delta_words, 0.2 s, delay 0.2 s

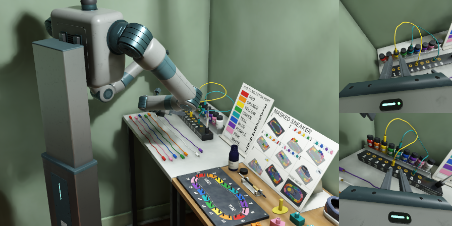R 58 913 2154, 72 45 53, 62 -9 -78, 21. L 65 792 2319, 72 67 18, 24 0 -97, 21. Base. Camera 1813, 0 39 92, 100 1 0

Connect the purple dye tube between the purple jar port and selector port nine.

R right 18 up 8 near 81 tipnear 19 ccw 13 tipleft 6 L left 66 up 35 near 8 tipaway 7 cw 8 tipleft 10 B500500500
